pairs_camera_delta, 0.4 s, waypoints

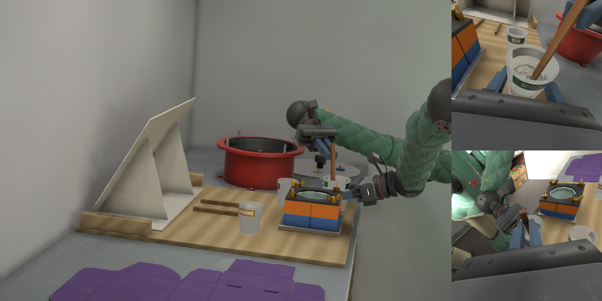R 291 11 2090, 32 56 -77, -92 1 -38, 11. L 295 121 2065, -91 19 36, 33 -17 93, 67. Base. Camera 576, 7 -98 -21

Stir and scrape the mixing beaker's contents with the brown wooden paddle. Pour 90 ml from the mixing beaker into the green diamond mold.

R: position x=+35 y=+10 z=-41 rotation rx=+0.3 ry=-0.1 rz=-0.1 grip=-11 | L: position x=+0 y=-1 z=-2 rotation rx=+0.0 ry=-0.1 rz=+0.1 grip=-3 | base forward=+0 left=+0 turn_left=+0.1
